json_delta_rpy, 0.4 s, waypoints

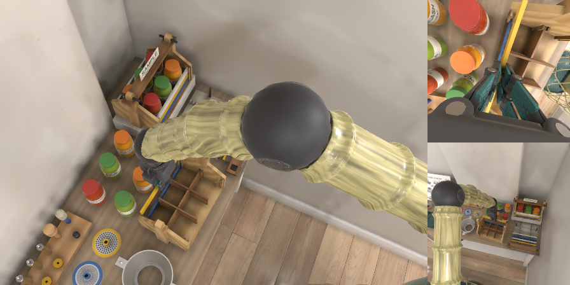R 778 -138 913, -1 -1 -100, -100 2 1, 5. Camera 497 171 2003, 17 -40 -90, -89 -46 4

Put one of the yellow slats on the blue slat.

{"arm": {"position": {"x": 0.0, "y": 0.7, "z": -9.9}, "rotation": {"roll": 0.2, "pitch": -0.2, "yaw": 0.0}, "grip": 0.00}}
